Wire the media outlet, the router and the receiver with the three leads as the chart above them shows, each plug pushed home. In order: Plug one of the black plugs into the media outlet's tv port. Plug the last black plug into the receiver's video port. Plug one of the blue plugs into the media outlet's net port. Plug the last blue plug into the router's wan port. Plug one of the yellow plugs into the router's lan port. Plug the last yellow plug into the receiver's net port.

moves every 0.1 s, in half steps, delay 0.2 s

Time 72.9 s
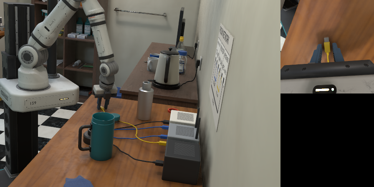C519 R468658644488596525591500542026e438517637

hold
hold
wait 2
R527482511
R553462519
R575434522
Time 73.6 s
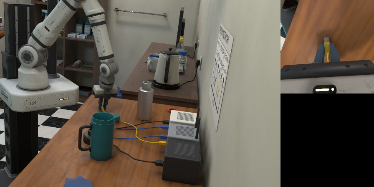C519 R468658644488596525591500542014e437516638

R581412520
R573392508
R558382497500504500500
R541374482494518496500
R530374468488534491500
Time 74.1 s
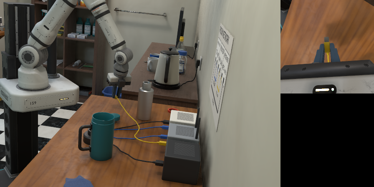C519 R487637648488596524591500542014e430511642

R530380450483548485500
R534394430481554481500
R541430404479560479500
R544468384481564475500
R544506376483568473500
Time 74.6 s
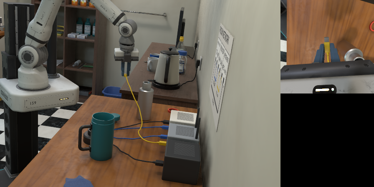C519 R496606636507599513599492507014e411503643

R542528376487568473500
R540540378491570472500
R540544376497570474500
R536546376507570482500
R534548378517570489500
